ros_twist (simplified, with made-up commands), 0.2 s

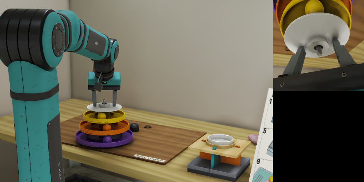R 473 399 149, 24 37 -90, -83 56 1, 58. Camera -343 -861 507, 59 78 -21, 80 -61 1

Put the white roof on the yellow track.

twist: {linear: {x: 0.002, y: -0.015, z: 0.061}, angular: {x: -0.01, y: 0.03, z: -0.08}}
gripper: {position: 0.058}
